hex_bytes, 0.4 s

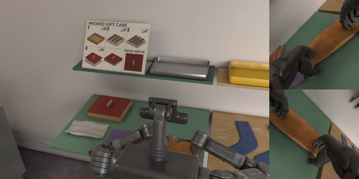R 271 1013 1027, 0 100 1, 20 -1 98, 47, tips 15 15 124, 21 78 126, 4 78 125, -13 79 122, -28 80 109. L 88 1013 1084, 0 100 1, -40 1 -92, 47, tips 15 -15 125, 21 -78 126, 4 -78 125, -12 -79 122, -28 -81 110. Base. Camera 1788, -2 50 86, 100 5 0

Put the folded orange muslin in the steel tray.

8048477FF800800800BB880A89B7EA80079C7FF8007C980180079A8017FE79F8017FB7B5805800800800C5580C7437D480085F7E78008397F480085F8017FF86E801800800800
